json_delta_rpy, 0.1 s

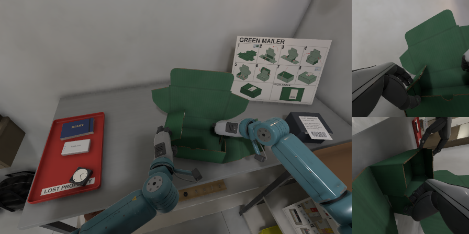R 543 -184 878, 61 -12 -78, 22 98 1, 0, tips 15 38 123, 21 50 125, 4 51 124. L 462 15 916, 61 -23 -76, -78 -38 -51, 39, tips 16 -22 124, 20 -76 125, 4 -77 125. Base. Head 0 48. Camera 130 1 1410, 67 0 -74, 0 -100 0

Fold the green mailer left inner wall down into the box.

{"left": {"position": {"x": 0.3, "y": -1.6, "z": -0.5}, "rotation": {"roll": 0.5, "pitch": -0.3, "yaw": -1.2}, "grip": 0.45, "thumb": {"thumb_x": -0.2, "thumb_y": 1.7, "thumb_z": 0.1}, "index": {"index_x": -0.1, "index_y": -1.2, "index_z": 0.0}, "middle": {"middle_x": 0.0, "middle_y": -1.9, "middle_z": 0.0}}}
